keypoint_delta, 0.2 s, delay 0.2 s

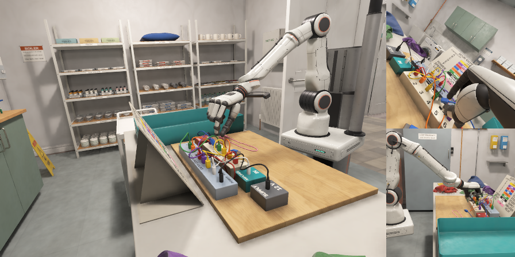R 95 266 825, -35 90 -25, -65 -43 -63, 6, tips 21 47 177, 22 86 178, 9 62 106, -14 57 94, -30 55 84. Base. Camera 388, -2 29 96, 100 6 0

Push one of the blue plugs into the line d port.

R482509489503502504496499500t500498500i499502500m499501499r500500499l500501499 B500500500
